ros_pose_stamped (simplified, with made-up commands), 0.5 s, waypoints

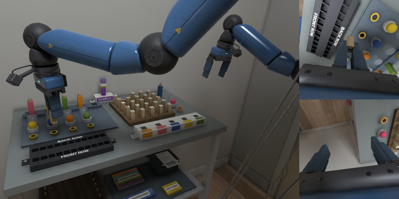R 455 -85 1028, 17 6 -98, -1 100 6, 94. L 445 593 963, 2 -6 -100, 96 29 0, 14. Base. Camera -182 630 1255, 79 -47 -38, -49 -87 6
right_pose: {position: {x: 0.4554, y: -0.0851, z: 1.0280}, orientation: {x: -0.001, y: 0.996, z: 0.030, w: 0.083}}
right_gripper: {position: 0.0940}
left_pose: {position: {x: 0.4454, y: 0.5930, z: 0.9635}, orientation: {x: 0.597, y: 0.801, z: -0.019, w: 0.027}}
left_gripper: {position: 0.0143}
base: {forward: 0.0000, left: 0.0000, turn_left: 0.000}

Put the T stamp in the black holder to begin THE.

right_pose: {position: {x: 0.4555, y: -0.0853, z: 1.0280}, orientation: {x: -0.001, y: 0.996, z: 0.030, w: 0.083}}
left_pose: {position: {x: 0.4035, y: 0.6537, z: 0.9263}, orientation: {x: 0.706, y: 0.708, z: -0.025, w: 0.023}}
left_gripper: {position: 0.0002}
base: {forward: 0.0000, left: -0.0001, turn_left: 0.000}
